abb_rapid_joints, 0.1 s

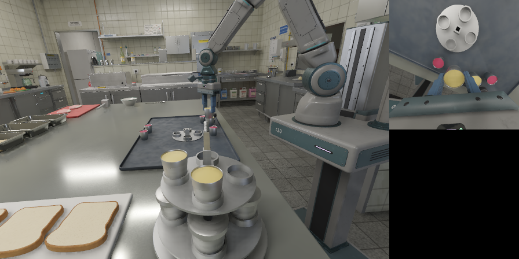R joints 33 22 -7 118 4 40 -59, 398 -270 967, 1 0 -100, 28 -96 0, 46. Torso joints 545. Camera 728 522 1170, -29 -90 -33, -95 32 -5
MoveAbsJ [33.1,22.1,-6.6,118.0,4.1,39.7,-58.8], vmax, fine, tool0;
g_MoveTo 46.1;
Set_torso [545.3];

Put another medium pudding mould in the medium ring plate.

MoveAbsJ [27.5,18.7,-6.0,119.0,3.0,42.3,-51.9], vmax, fine, tool0;
g_MoveTo 36.3;
